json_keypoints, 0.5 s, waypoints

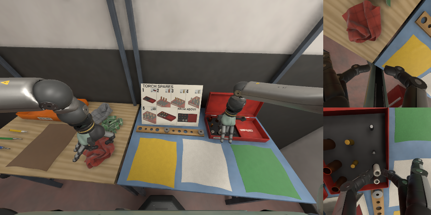R 530 -391 66, -8 -1 -100, -99 7 8, 13, tips 0 -16 145, 23 87 141, 0 14 147, -23 81 144. L 362 274 194, 0 1 -100, 44 -90 -1, 28, tips 0 24 129, 23 -102 129, 0 -22 131, -23 -103 129. Base. Head 0 45. Camera 136 0 672, 70 0 -71, 0 -100 0
{"right": {"points": [540.0, -389.1, 185.8, 546.5, -392.0, 64.8, 513.6, -389.6, 67.6], "thumb": [0.0, -16.4, 144.9], "index": [23.0, 86.8, 141.4], "middle": [0.0, 14.4, 146.6], "ring": [-23.0, 81.0, 144.1]}, "left": {"points": [361.7, 273.0, 314.0, 372.2, 252.4, 193.8, 351.0, 295.6, 194.2], "thumb": [0.0, 24.0, 128.7], "index": [23.0, -102.3, 129.4], "middle": [0.0, -21.9, 131.0], "ring": [-23.0, -102.8, 129.0]}, "base": [0.0, 0.0, 0.000], "head": [0.000, 0.785]}

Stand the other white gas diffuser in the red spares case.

{"right": {"points": [541.5, -386.9, 185.7, 541.7, -389.3, 65.3, 521.8, -387.8, 66.9], "thumb": [0.0, -8.9, 142.2], "index": [23.0, 89.3, 139.5], "middle": [0.0, 4.5, 142.5], "ring": [-23.0, 80.6, 144.3]}, "left": {"points": [361.7, 272.9, 313.8, 372.2, 252.2, 193.6, 350.9, 295.6, 194.0], "thumb": [0.0, 24.6, 129.5], "index": [23.0, -102.2, 129.5], "middle": [0.0, -21.8, 131.0], "ring": [-23.0, -103.0, 129.4]}}
